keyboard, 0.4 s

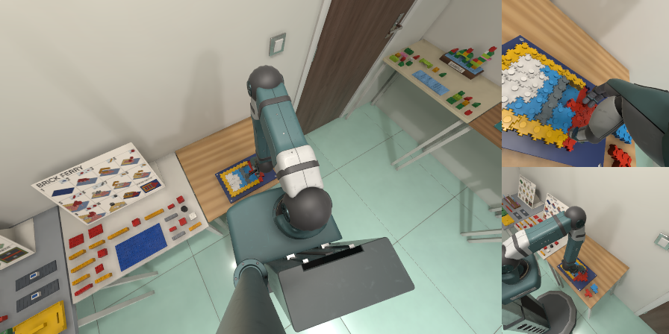R 28 941 407, 6 98 -18, -29 19 94, 59, tips 15 14 124, 21 87 125, 4 90 126. Base. Camera 994, 0 91 42, 100 0 0

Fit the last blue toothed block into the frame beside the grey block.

> d52 r11 w42 i8 q6 l7 x5 index 0 -9 1 middle 0 -13 0
